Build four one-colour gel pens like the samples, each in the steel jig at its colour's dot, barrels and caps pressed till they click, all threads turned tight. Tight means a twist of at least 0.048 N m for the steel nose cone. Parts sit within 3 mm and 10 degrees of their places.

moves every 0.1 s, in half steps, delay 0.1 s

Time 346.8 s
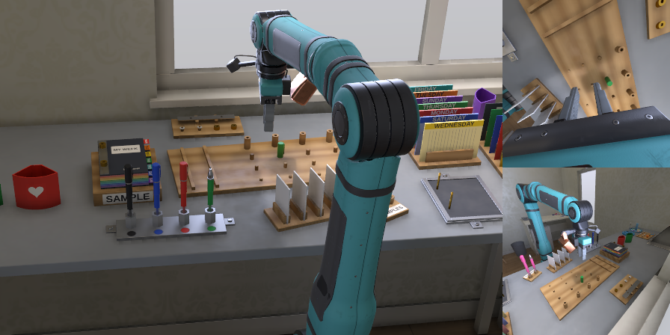C531 R517729671500600499495501600028

R543576570502474500500
R527570542502482500500
R511548516502490498500
R505524505
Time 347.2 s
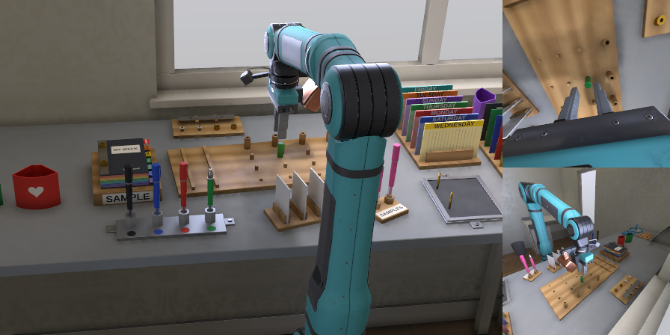C531 R524742682499600499480501598028

hold
hold
hold
hold
R500522498
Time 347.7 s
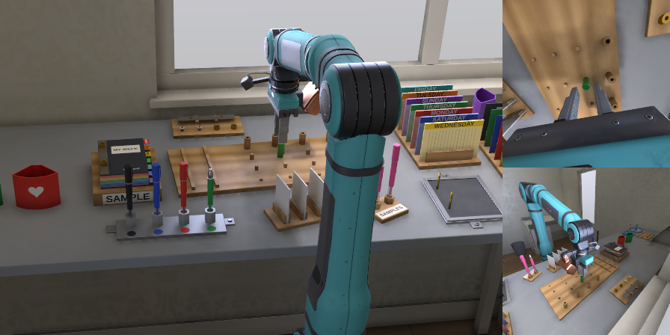C531 R524744683500600500479500598028

R503542497
R503548497
R500536498
R500520498
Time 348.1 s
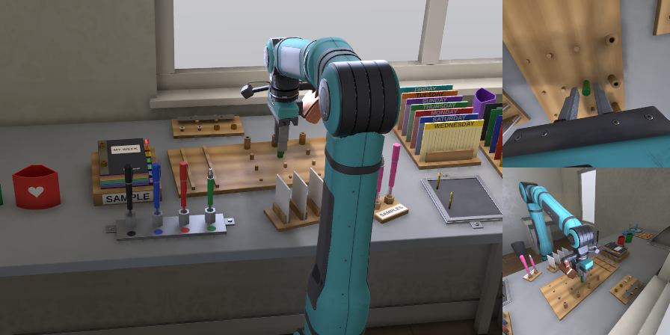C531 R524750683500600500479500598028

R500510498
R500504498
hold
hold
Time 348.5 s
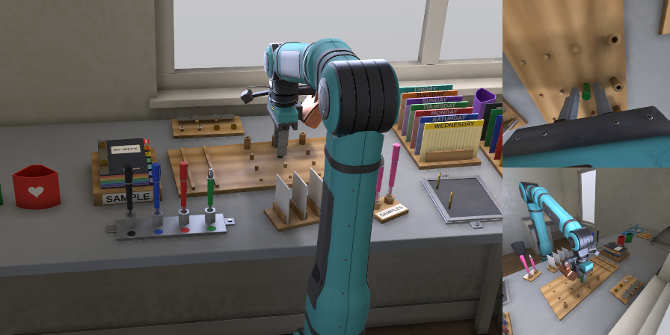C531 R524752683500600500479500598028

R500498498500500500472
hold
hold
hold
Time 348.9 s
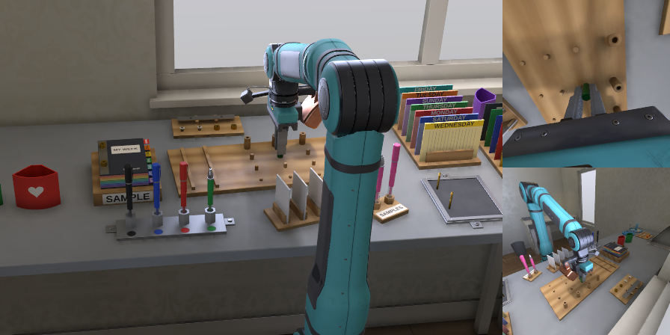C531 R524752683500600500479500598014

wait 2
R500474498
R499450496
R490422481
R480410461
R464408437500502500500
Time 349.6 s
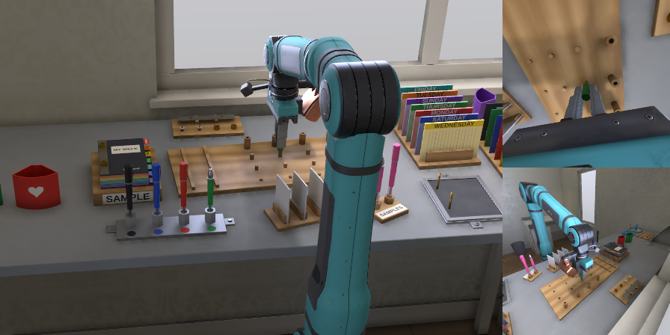C531 R524746682500600500479500598014

R454416419
R446426405500504502500
R443432400
R441438396
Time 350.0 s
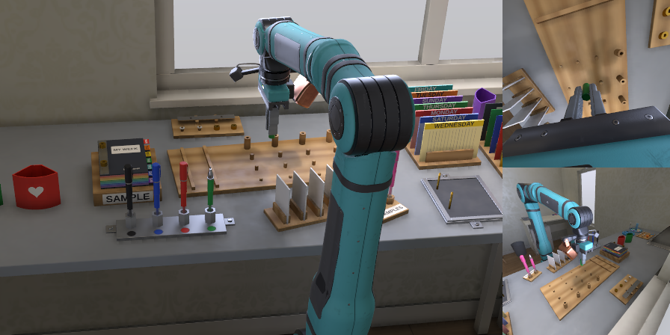C531 R517732670501600500480500598014

R441442397500502502500
R439446395
R439450393500504500500
R437452391
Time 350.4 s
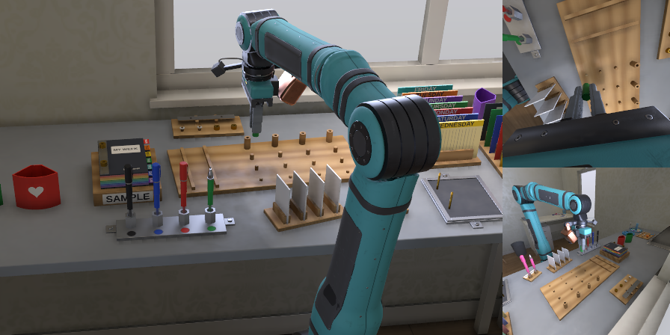C531 R507722653500600501482499598014

R436456391
R436460389498502502500
R436466388498502502500
R436476388498504502500
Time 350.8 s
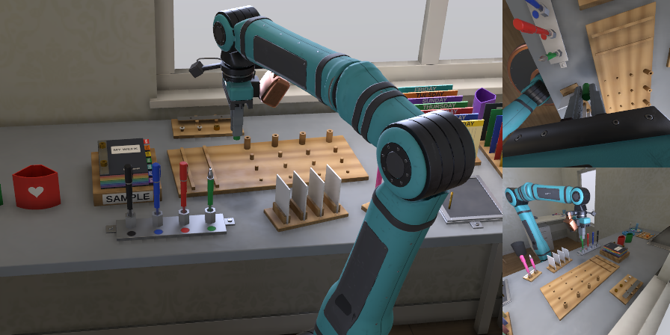C531 R496714635501600501483499599014

R438492395
R452516420
R471536449
R485534478
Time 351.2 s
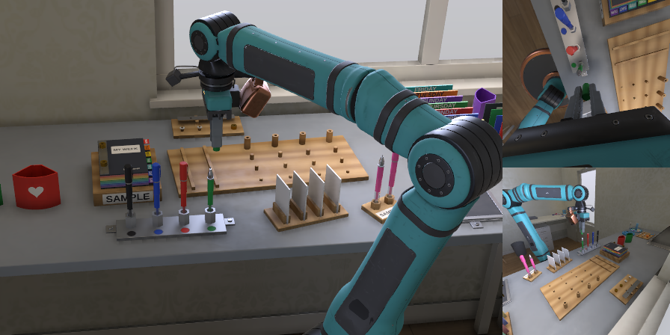C531 R486712618500600501485499599014

R493522491
hold
hold
hold
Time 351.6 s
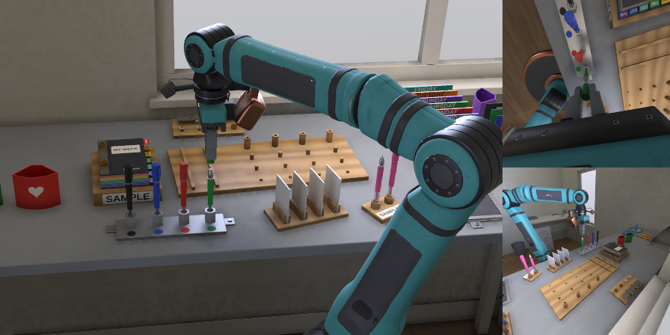C531 R484717615500600500485500599014

R500510498
R498520500500502502500
R498530500
R498532500
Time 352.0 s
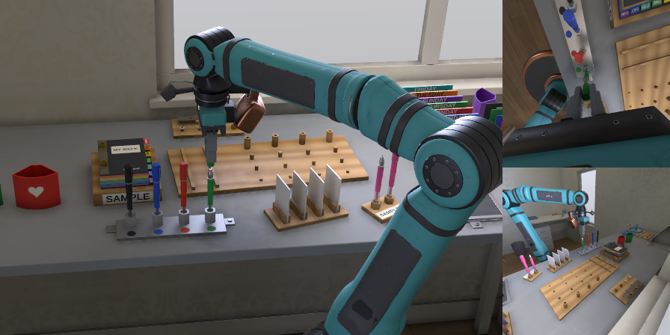C531 R484719615499600500486500599014

R500530498
R500528498
R500524498
R500520500
